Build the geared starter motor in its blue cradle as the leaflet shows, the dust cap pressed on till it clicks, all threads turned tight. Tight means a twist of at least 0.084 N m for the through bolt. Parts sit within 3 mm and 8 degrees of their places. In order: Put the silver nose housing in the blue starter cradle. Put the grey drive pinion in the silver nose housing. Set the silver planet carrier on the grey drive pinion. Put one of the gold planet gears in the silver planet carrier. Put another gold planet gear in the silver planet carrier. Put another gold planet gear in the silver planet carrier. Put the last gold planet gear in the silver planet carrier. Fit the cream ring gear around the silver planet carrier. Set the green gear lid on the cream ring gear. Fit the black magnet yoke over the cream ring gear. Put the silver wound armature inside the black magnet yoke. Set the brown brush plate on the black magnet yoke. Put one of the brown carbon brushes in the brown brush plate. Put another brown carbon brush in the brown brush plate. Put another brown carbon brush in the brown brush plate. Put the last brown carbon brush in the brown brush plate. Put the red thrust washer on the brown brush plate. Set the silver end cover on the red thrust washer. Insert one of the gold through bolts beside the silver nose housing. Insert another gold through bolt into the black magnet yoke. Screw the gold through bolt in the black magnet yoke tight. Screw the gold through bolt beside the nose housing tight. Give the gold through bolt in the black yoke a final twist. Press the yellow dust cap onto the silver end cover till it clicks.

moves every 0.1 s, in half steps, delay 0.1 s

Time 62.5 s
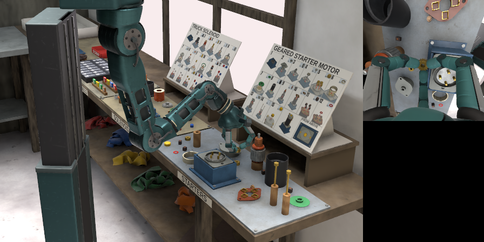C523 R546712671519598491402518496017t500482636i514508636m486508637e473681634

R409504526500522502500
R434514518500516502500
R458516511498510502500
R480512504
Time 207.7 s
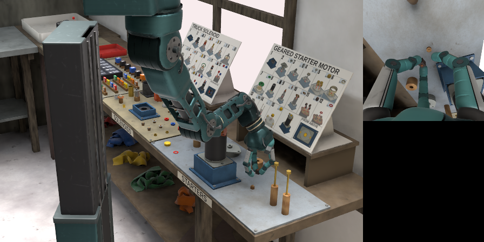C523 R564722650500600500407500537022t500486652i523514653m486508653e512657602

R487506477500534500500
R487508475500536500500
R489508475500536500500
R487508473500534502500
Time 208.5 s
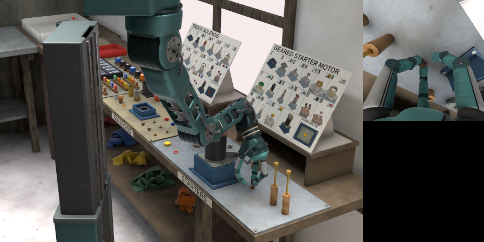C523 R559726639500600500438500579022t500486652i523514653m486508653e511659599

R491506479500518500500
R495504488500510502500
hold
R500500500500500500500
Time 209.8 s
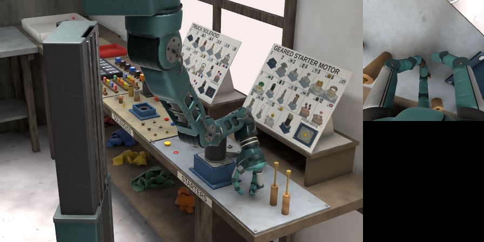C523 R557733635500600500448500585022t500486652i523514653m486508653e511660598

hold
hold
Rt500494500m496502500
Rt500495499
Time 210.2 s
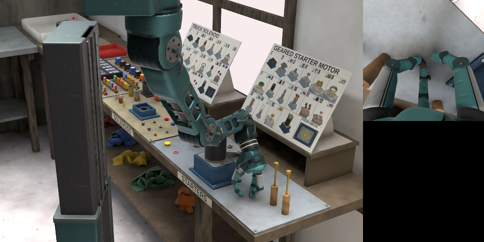C523 R557734635500600500448500585022t500486652i523514653m486508653e512659598

Rt500495499
Rt500494500m496502500
Rt500496501m498501500
Rt500498501
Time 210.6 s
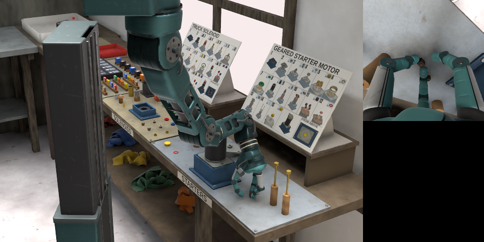C523 R557734635500600500448500585029t500480651i523514653m482510653e512659598

hold
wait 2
R500480500
R500464500500498500500t500501500m500500499
R500474500500486500500
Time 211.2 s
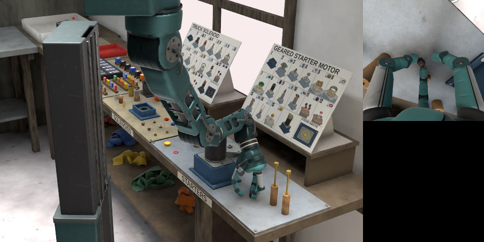C523 R557733636500600500448500585031t500478652i523514653m481511653e511660598

R498490500500474500500
R500496500500470500500
R500496500500470500500
R500496500500468500500
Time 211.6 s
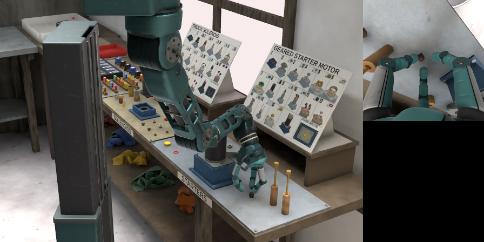C523 R557729636500600500435500576030t500479652i523514653m481511652e509662595

R500498498500468500500
R500498498500470500500
R500496500500470500500
R500496500502468500500
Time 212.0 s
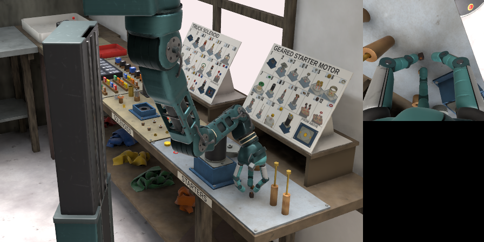C523 R557728635500600499419500559030t500479652i523514653m481511652e506664591

R500496500502468500500
R500496500500466500500
R500494500500464500500
R500494500500464500500
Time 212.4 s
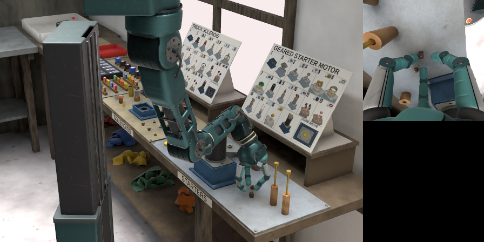C523 R557727636500600500407500536030t500479652i523514653m481511652e504667587

R500492500500466500500
R500486500500474500500
R502482502502488498500
R504486504502508500500
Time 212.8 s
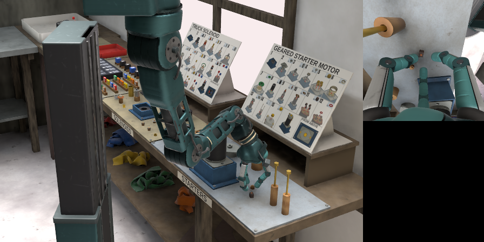C523 R557725636500600500401500512030t500479652i523514653m481511652e502668584

R504494506500526500500
R504502508500534500500
R504506506500534500500
R504504504500528500500
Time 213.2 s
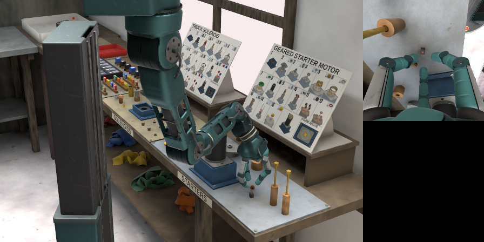C523 R558724637500600500404500527030t500479652i523514653m481511652e503667587

R502502502500518500500
R500500500500510500500
hold
R500500500
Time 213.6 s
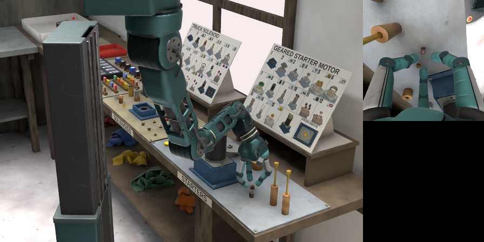C523 R558724637500600500409500541030t500479652i523514653m481511652e505665589

hold
Ri495497500m495503500
hold
Rm496502500
hold
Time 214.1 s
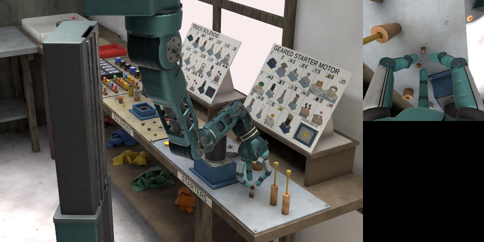C523 R558724637500600500409500541030t500479652i520511653m477513652e505665590

hold
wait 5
R500508498500494500500
R502518498500490500500
R502532498500490500500
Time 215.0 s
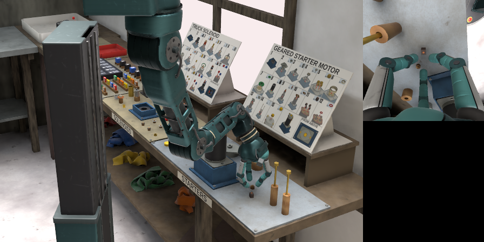C523 R558726637500600500408500539030t500479652i518511653m476514652e505666589

R500542498
R500538498500498500500
R500526500
R500512500
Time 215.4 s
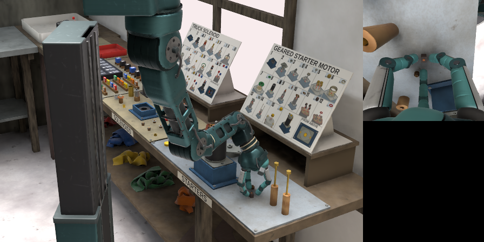C523 R558733637500600500406500535030t500479652i518511653m476514652e505666589

R500504500
hold
hold
Rt500505501i496498500
hold
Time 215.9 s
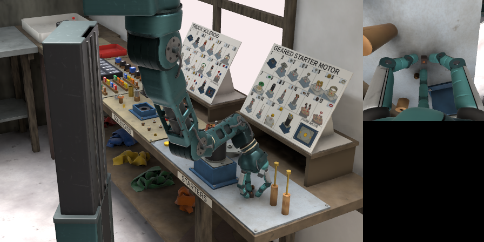C523 R558735637500600500406500535030t500479652i518511653m476514652e505666589

Rt500506500i496498500
Rt500506499i495497500
Rt500504500i495497500
Rt500503500i495497499
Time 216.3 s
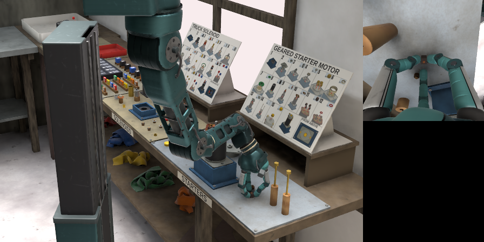C523 R558734637500600500406500535023t500485653i514508653m476514652e505666589

Rt500505499i494497498
Rt500506498i493496497
Rt500508497
Rt500508496i492495496
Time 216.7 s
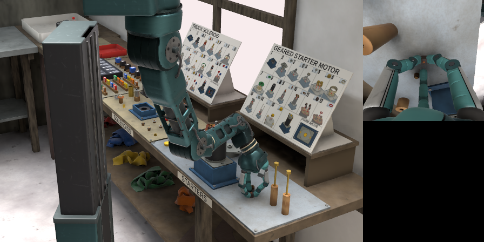C523 R558734637500600500406500535021t500487653i513508654m476514652e505666589

Rt500508496i491495496
hold
R500498500500498500500
R500486500500494500500
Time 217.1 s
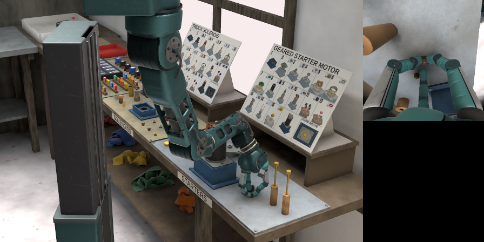C523 R558734637500600500406500535020t500488653i513508654m476514652e505666589

R500470500500490500500
R500444500498482502500
R500424498498474502500
R500408500500470502500
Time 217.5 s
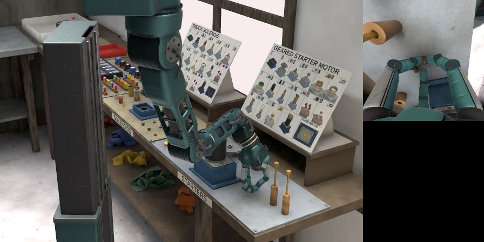C523 R558727637500600500404500527020t500488653i514508654m476514652e504666587

R500400500500468502500
R500396500498470504500
R500398500498476504500
R496400508500478504500
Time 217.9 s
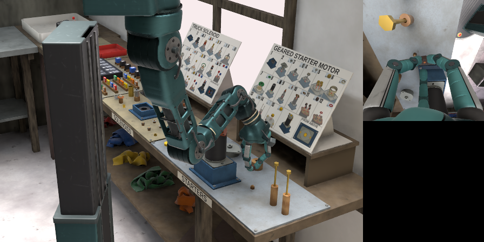C523 R558706637498600499400498504020t500488653i514508654m476514652e505667587

R487406519498480504500
R470424542498480504500
R452446566500480504500
R442462577500486504500
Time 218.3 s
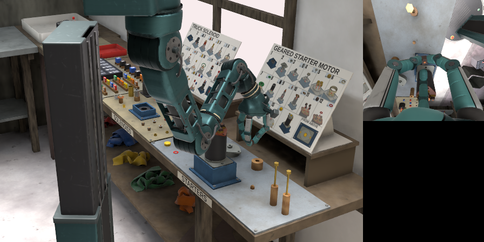C523 R555686642496600498401496488020t500488653i514508654m476514652e508662594

R440472581498494504500
R440478581498502504500
R440484581498508504500
R442490581498514502500
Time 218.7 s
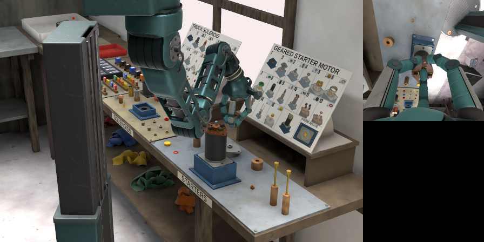C523 R542679659494600496402493483020t500488653i514508654m476514652e506656607

R442498579500520502500
R453520564500526502500
R468540544498528500500
R485540521498522500500
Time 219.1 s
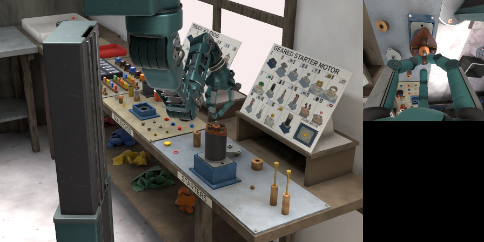C523 R529680675492600496400491498020t500488653i514508654m476514652e501647619

R496526506500514500500
R502512498
hold
hold
